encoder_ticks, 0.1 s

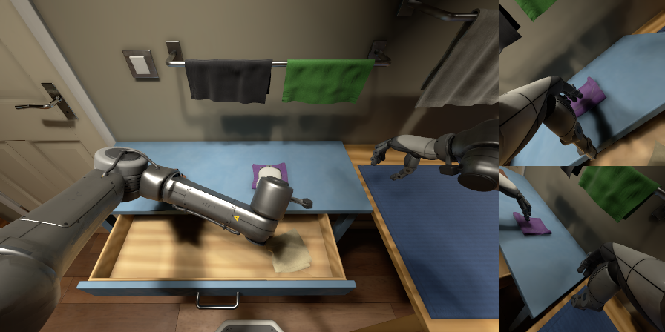R joints 25 96 -43 127 65 -29 26, 550 -406 952, 10 5 -99, 88 47 11, 47, tips 13 19 134, 25 82 136, 7 83 135, -11 83 131. L joints 65 22 -92 117 15 -97 108, 532 -73 856, 17 0 -99, -98 5 -17, 102, tips 9 8 134, 25 -110 135, 7 -111 135, -12 -111 131. Torso joints 715. Base. Head 0 47. Camera 134 -3 1413, 68 0 -73, 0 -100 0
2330,3142,1554,3488,2787,1721,2347,47,13,19,134,25,82,136,7,83,135,-11,83,131,2786,2301,1004,3381,2222,940,3282,102,9,8,134,25,-110,135,7,-111,135,-12,-111,131,715,0,0,2048,2048,2583

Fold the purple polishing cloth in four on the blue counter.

2330,3142,1554,3488,2787,1721,2347,47,14,19,134,25,82,136,6,82,135,-11,82,131,2776,2298,995,3368,2209,951,3284,102,9,8,134,25,-110,135,6,-111,135,-12,-111,131,715,0,0,2048,2046,2583
